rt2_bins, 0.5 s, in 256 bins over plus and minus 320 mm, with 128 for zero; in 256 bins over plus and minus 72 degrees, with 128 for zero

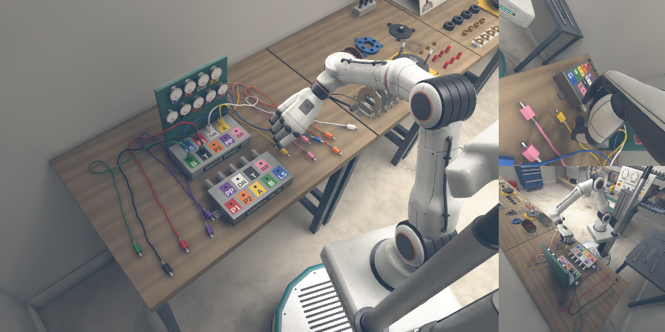R 542 188 70, 20 33 -92, -62 77 14, 19, tips 24 38 155, 24 96 157, 9 62 105, -14 58 93, -31 56 84. Base. Camera -175 574 1059, 54 -21 -82, -30 -95 5

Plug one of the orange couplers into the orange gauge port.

0 121 74 125 88 164 107 218 128 128 128 128 128 128 128 128 128 128 128 128 128 128 128 128 128 128
